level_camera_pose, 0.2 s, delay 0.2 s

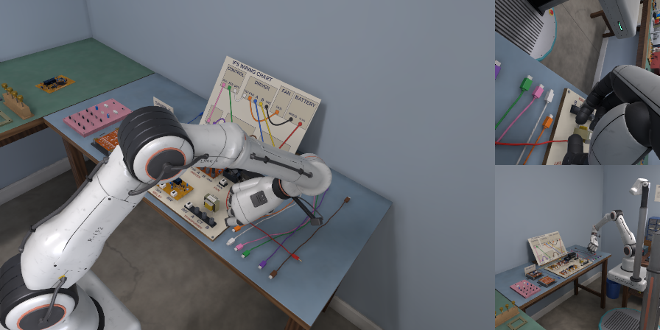R 82 805 686, -8 82 57, -89 20 -42, 7, tips 24 46 155, 25 88 157, 9 62 105, -14 57 94, -30 55 84. Base. Camera 1719, 7 66 74, 99 -11 0
R520701422492582557411520458007t500500500i500500500m500500500r500500500l500500500 B500500500

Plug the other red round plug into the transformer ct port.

R536702416498594533420518444006t500500499r500500499
